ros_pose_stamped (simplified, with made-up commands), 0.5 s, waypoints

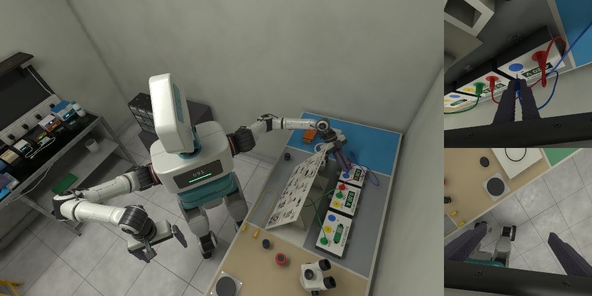R 394 -197 378, 0 0 -100, 0 -100 0, 128. L 215 709 95, 70 15 -70, -21 98 0, 11. Base. Camera 789 44 1229, -66 8 -74, 31 93 -18
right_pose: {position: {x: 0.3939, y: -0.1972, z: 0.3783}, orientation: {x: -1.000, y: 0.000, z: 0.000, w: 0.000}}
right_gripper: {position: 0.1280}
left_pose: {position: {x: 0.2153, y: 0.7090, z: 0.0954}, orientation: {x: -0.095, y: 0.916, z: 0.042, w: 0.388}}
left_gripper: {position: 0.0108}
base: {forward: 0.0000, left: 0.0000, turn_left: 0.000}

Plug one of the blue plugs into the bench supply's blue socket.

right_pose: {position: {x: 0.3939, y: -0.1971, z: 0.3783}, orientation: {x: -1.000, y: 0.000, z: 0.001, w: 0.000}}
left_pose: {position: {x: 0.2155, y: 0.7089, z: 0.0816}, orientation: {x: -0.094, y: 0.916, z: 0.042, w: 0.388}}
left_gripper: {position: 0.0000}
